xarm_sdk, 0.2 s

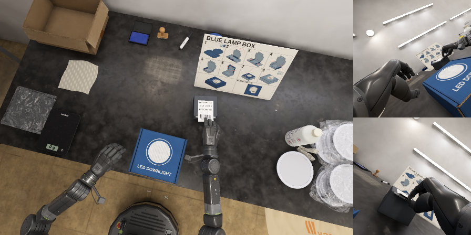R 818 -202 86, 80 15 -58, 57 11 81, 0, tips 17 41 123, 19 52 126, 6 45 62, -10 41 57, -22 41 51. L 567 149 132, 67 -38 -64, -59 26 -76, 39, tips 15 -20 124, 21 -74 125, 4 -74 125, -12 -75 121, -27 -76 109. Base. Camera 564 -107 1113, 22 5 -97, 23 -97 0
right.set_servo_cartesian([818.1, -201.6, 86.4, 125.7, -0.1, 100.6])
right.set_gripper_position(0)
right.move_thumb(16.6, 40.6, 123.4)
right.move_index(19.3, 52.4, 125.7)
right.move_middle(6.2, 44.6, 62.5)
right.move_ring(-9.6, 41.4, 56.6)
right.move_little(-21.7, 41.0, 51.3)
left.set_servo_cartesian([566.7, 149.5, 132.5, -130.2, -2.6, -117.1])
left.set_gripper_position(349)
left.move_thumb(15.0, -19.6, 124.5)
left.move_index(20.8, -74.0, 125.1)
left.move_middle(4.0, -74.0, 124.9)
left.move_ring(-12.5, -74.9, 121.2)
left.move_little(-27.5, -76.4, 109.2)
base.move(0.0, 0.0, 0.0)

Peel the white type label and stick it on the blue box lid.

right.set_servo_cartesian([816.4, -200.9, 109.2, 125.8, -0.1, 100.8])
right.set_gripper_position(1)
right.move_thumb(17.1, 52.0, 118.4)
right.move_index(19.9, 35.3, 117.8)
right.move_middle(6.2, 44.8, 62.5)
right.move_ring(-10.6, 42.3, 55.7)
right.move_little(-21.7, 41.9, 50.4)
left.set_servo_cartesian([566.7, 149.6, 132.6, -130.2, -2.6, -117.1])
left.move_thumb(14.8, -19.2, 124.2)
left.move_index(20.5, -74.6, 125.1)
left.move_middle(4.1, -74.0, 124.9)
left.move_ring(-12.4, -75.0, 121.2)
left.move_little(-27.4, -76.6, 109.2)
